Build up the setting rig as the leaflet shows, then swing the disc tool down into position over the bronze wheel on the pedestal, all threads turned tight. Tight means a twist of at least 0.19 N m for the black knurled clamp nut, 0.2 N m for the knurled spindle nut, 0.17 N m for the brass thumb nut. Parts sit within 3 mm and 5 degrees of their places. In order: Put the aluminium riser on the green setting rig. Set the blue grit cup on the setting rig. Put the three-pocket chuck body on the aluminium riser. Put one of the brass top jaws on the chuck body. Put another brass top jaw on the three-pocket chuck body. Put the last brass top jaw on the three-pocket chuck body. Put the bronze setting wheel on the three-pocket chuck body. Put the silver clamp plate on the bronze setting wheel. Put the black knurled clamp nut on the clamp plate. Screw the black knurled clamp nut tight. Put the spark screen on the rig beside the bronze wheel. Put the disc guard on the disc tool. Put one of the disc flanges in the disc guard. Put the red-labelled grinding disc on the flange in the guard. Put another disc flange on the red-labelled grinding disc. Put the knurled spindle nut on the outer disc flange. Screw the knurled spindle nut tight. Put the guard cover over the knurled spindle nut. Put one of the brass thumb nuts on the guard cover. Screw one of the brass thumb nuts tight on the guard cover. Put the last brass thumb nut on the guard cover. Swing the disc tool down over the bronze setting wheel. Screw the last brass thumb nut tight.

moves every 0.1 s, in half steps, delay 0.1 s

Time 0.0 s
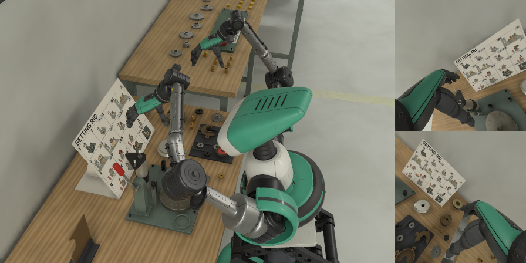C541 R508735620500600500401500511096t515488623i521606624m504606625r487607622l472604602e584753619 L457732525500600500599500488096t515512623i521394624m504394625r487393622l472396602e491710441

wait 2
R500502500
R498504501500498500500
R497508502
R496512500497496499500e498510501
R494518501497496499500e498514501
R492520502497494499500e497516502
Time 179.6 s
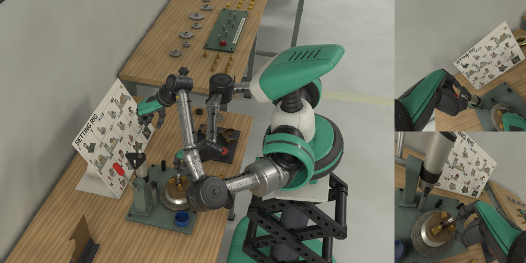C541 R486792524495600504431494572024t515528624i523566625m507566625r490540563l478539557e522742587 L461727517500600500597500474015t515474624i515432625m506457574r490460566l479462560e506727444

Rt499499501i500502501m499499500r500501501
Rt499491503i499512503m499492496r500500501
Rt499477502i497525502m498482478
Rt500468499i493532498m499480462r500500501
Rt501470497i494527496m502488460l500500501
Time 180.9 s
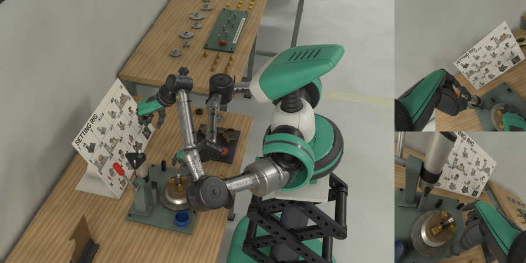C541 R486792524495600504431494572071t515488623i515605623m506543574r490541566l479539560e522742587 L461727517500600500597500474015t515474624i515432625m506457574r490460566l479462560e506727444

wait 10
R519494529500494500500t500507501i500490502e500476537
R535492561500486500500t500513501i500484502e503466574
R539498597500482500500t500515501i500483501e512450610
R532508617501480497500t500513500i500487500e526434623
R518514633501482497500t499512500i499488500e541442633
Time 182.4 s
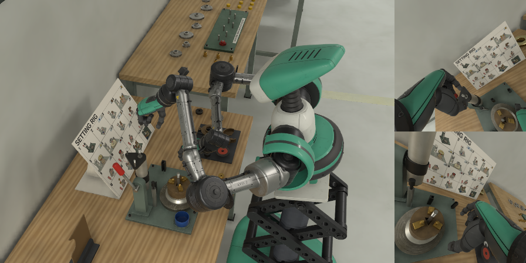C541 R492791538495600503424494565048t516502624i515588625m506543574r490541566l479539560e522736600 L461727517500600500597500474015t515474624i515432625m506457574r490460566l479462560e506727444

R503516634500484496500t499514500i499487500e554470635
R487518631501484497500t500513500i500494500e563490627
R475518629501484497500i500495500e572504618
R464518626501486497500t501500500i501496500e577516608
R454518625499486498500t500505499i501488499m500500498r500500498l500501498
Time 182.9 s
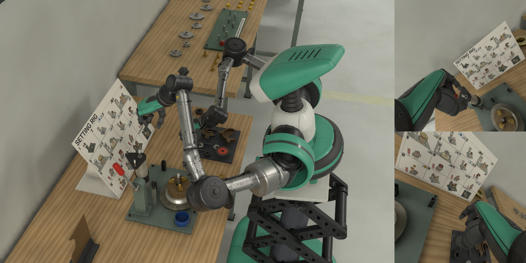C541 R489796574498600502415497552025t515519624i515575625m506543574r490541566l479539560e540730638 L461727517500600500597500474015t515474624i515432625m506457574r490460566l479462560e506727444

R447516622500486500500t500501500i500499500m500501500r500499500l500501500
R441516619500488500500t500507499i500494499m500500499l500500499
R435516615500488500500t499499500i499505500m500500501r500500501l500499501
R430518611500488500500t500499500e538506527
R426516609500488500500
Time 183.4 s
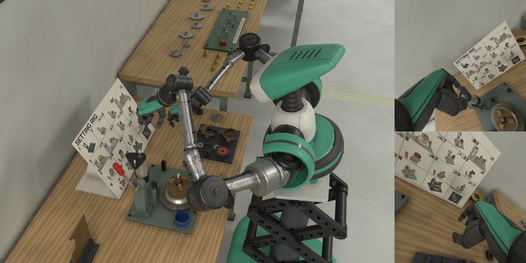C541 R476800601499600501410498543019t515522624i515571625m506543574r490540566l478539559e554733651 L461727517500600500597500474015t515474624i515432625m506457574r490460566l479462560e506727444

R422514606500490500500
R417514605500490500500
R415516601501490502500
R410514597501490502500e469512481
R410514593500490500500e456514472
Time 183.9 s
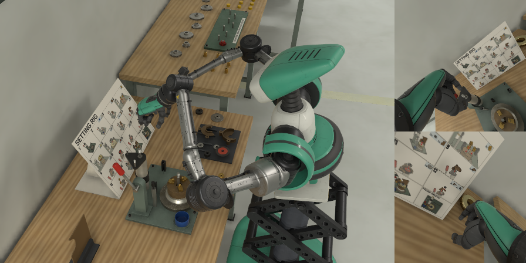C541 R456805628500600502406499534022t515521624i515574625m506543574r490540566l478539560e556736652 L462727517500600500597500474015t515474624i515432625m506457574r490460566l479462560e506727444

R412514584500490500500e449518462
R421516575498492501500
R431512560499494503500
R445514545499496503500
R464508523
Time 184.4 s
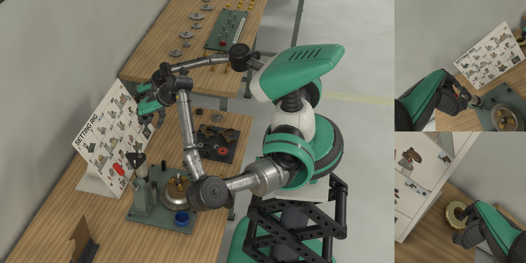C541 R437808648501600502404500526022t515521624i515574625m506543574r490540566l478539560e544742643 L461727517500600500597500474015t515474624i515432625m506457574r490460566l479462560e506727444

R485504506
hold
R500500496500500500500
hold
hold
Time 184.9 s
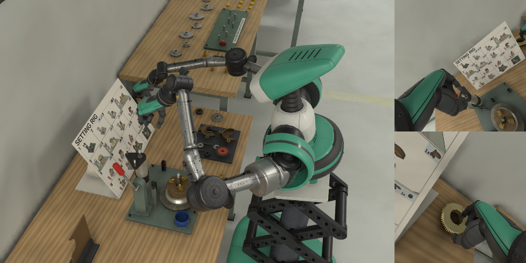C541 R434809650500600502403500526022t515521624i515574625m506543574r490540566l478539560e540745639 L462727517500600500597500474015t515474624i515432625m506457574r490460566l479462560e506727444

hold
hold
R502514499
R502530499500498500500
R502538499
R500532500
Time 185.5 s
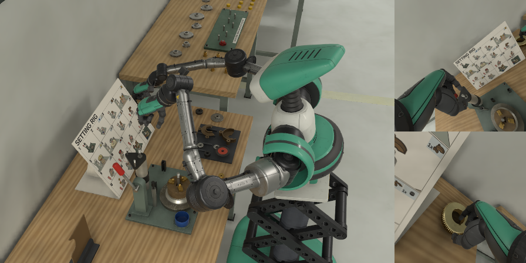C541 R434812650501600502403500525022t515521624i515574625m506543574r490540566l478539560e540746638 L462727517500600500597500474015t515474624i515432625m506457574r490460566l479462560e506727444

R499528498
R500524500
R500516500
hold
hold
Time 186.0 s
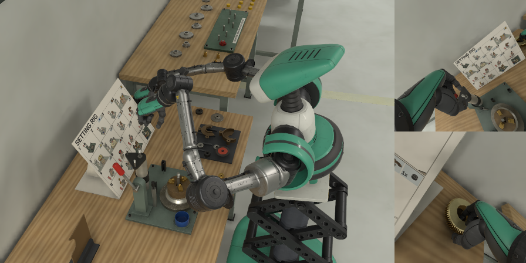C541 R434819650501600502403500525022t515521624i515574625m506543574r490540566l478539560e539750637 L461727517500600500597500474015t515474624i515432625m506457574r490460566l479462560e506727444

Rt500502500i500498500
Rt500504500i500496500
Rt500504500
Rt500504500i500496500
Rt500503500i500496500
Rt500503500
Rt500498500i500496500
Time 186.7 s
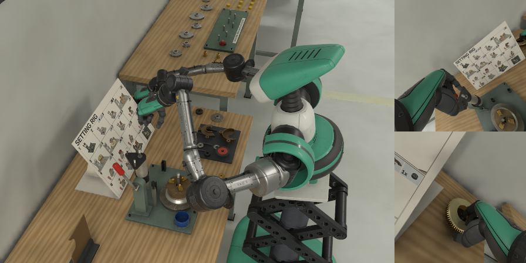C541 R434819650500600502403500525015t515526624i515569625m506543574r490540566l478539560e539750636 L461727517500600500597500474015t515474624i515432625m506457574r490460566l479462560e506727444

Rt500505499i501495499
Rt501513497i502487497m500500497r500500497l501501498
Rt501520494i502482494
Rt501518495i502482494m500500497r500500497l501501497
Rt501519495i502481494m500500497r500500497l501500497
Rm500500497
Rm500500497r500500497l500500498
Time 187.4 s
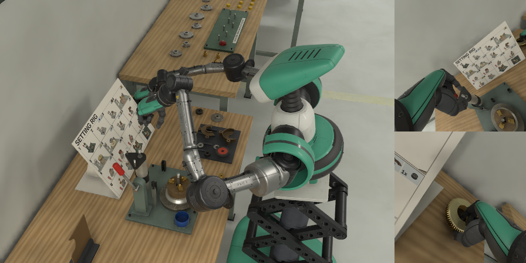C541 R434819650500600502403500525012t515527624i515566625m506543570r490540562l479540556e539750636 L461727517500600500597500474015t515474624i515432625m506457574r490460566l479462560e506727444

Rm500500497r500500497l500500498
hold
R506498499i503481494m500500497r499501497l500501498
R516498496
R532498491e530478536
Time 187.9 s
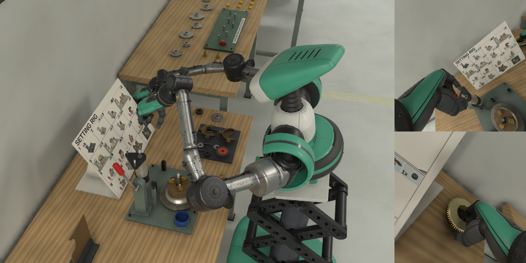C541 R434819650500600502403500525012t515529624i515568625m506544565r490541558l479540553e540750638 L461727517501600500597499474015t515474624i515432625m506457574r490460566l479462560e506727444

R548498487500500500500t501516495m500501498r500501499l500501499
R562498483
R567498480
R567498480t502514496m500501499r500502499
R567498480
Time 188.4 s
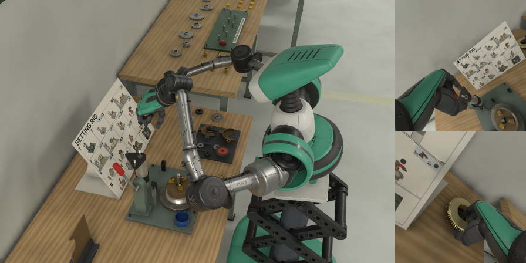C541 R444819647500600502403499525011t515530624i514569625m506544563r490542556l478541552e549745647 L461727517501600500597499474015t515474624i515432625m506457574r490460566l479462560e506727444

R567498480e551484533
R567498480e549486530
R567498480e550490527
R567500480e552496526
R567500480e550496522
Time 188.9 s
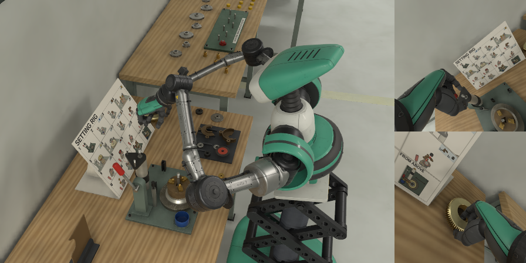C541 R460819642500600502403499525012t515530624i514569625m506545562r490543556l478542551e561742656 L461727517501600500597499474015t515474624i515432625m506457574r490460566l479462560e506727444

R567500480
R565498481
R564500482
R556500484
R545500486
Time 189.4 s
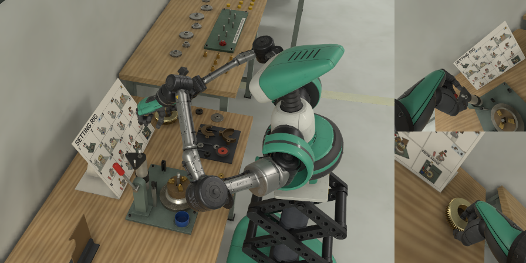C541 R475820638500600501403499525012t516530624i514569625m506545562r490543556l478542551e574742660 L461727517501600500597499474015t515474624i515432625m506457574r490460566l479462560e506727444

R531500489t500514496l500500499
R518500495
hold
hold
hold
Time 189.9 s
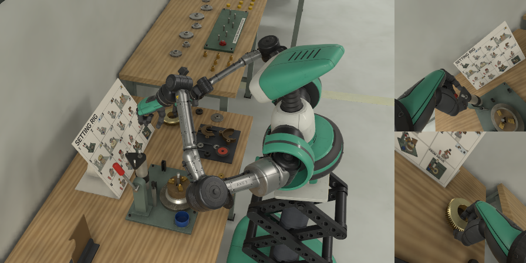C541 R481820636500600501403500525012t515530624i514569625m506545562r490543556l478542551e578742662 L461727517500600500597499474015t515474624i515432625m506457574r490460566l479462560e506727444

Rt500507498i502489498
Rt500501500i500500501
Rt500499500i500501500
R503500498t500498500i500501499
Rt500497500i500501499
Rt500497500i500501500
Rt500493500i501502500m500499504r500498504l500499503
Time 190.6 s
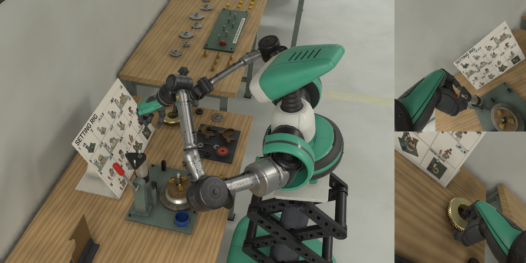C541 R482820636500600501403500525016t515528624i514573625m506545562r490543556l478542551e579742662 L461727517500600500597500474015t515474624i515432625m506457574r490460566l479462560e506727444

Ri501502500m500498507
Rm500499508r500498507l501498506
Rt500498500i500499500m500499507r500500504l501499503
R498492501i500498500m500500505r500500504
R495480503l500500502
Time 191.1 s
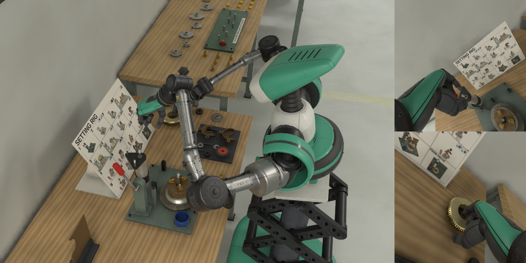C541 R482820636501600501403500525022t515521624i515575625m506543572r490541562l478539556e579742662 L461727517500600500597500474015t515474624i515432625m506457574r490460566l479462560e506727444

R493464504r500500502
R498452504t500499500m500500501r500500502
R501456502l500500502
R500474500r500499501
Rl501500501
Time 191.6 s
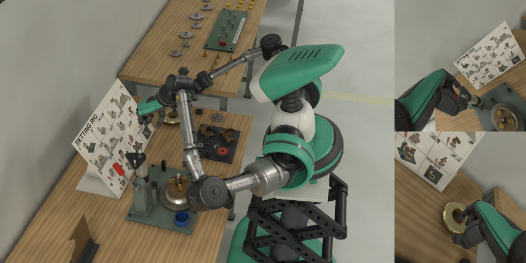C541 R481811637500600501403500525023t515520624i515574625m506543574r490541565l478539559e580740662 L462727517500600500597500474015t515474624i515432625m506457574r490460566l479462560e506727444

hold
hold
R499488507506476503500e510490501 L504516532496522505500t500503500i500497500
R497476515512452505500 L506534568493542508500t500506500i500495500
R495474524514438508500 L508558599493554511500i500495500
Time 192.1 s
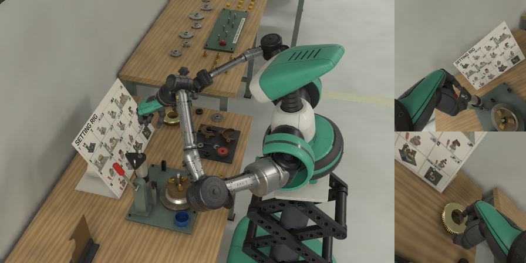C541 R480809637499600504401499515023t515520624i515574625m506543574r490540566l479539559e582739663 L462729520499600498594501465017t515476624i515431625m506457574r490460566l479462560e505728446

R497484527512434509500 L507572609494554513500
R496490530511434512500 L508582611495552512500
R496490530511434512500 L508582608498548513500e477532541
R497494531511436515500 L508582603500544512500e480530541
R495494532509438516500 L507582602500544512500
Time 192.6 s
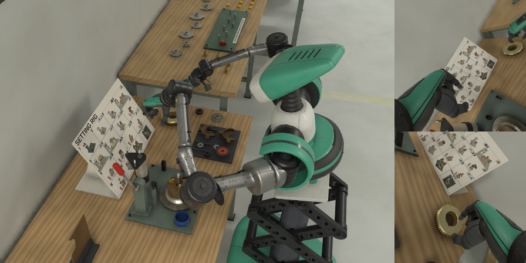C541 R479806644488599510407493465023t515520624i515574625m506543574r490540566l479539559e587739663 L463745544488599496572506431023t515480624i515427625m506457574r490460566l479462560e500734454

R495496535504436516500 L506582604501544511500
R494498533503434517500 L507588606502544512500
R494500533501432518500 L507590609502544512500
R494500533499432519500 L507590609505544513500
R494504531497432520500 L506590607507546512500e493544564
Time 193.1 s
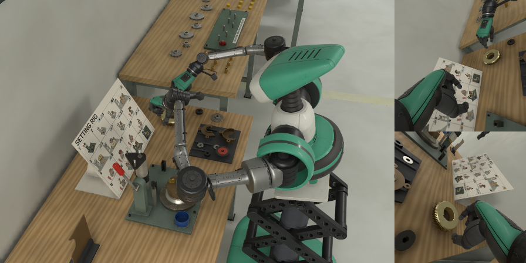C541 R477805653469595501446484417023t515520624i515574625m506543574r490540566l479539559e580745662 L464769574477597502537511408023t515480624i515427625m506457574r490460566l479462560e494747471

R495510528496436518500 L506592607507546512500e498542565
R497510520497454511500 L505590605507546512500
L506590607509546511500
R501502502 L506588600509546511500
L504582592510546510500
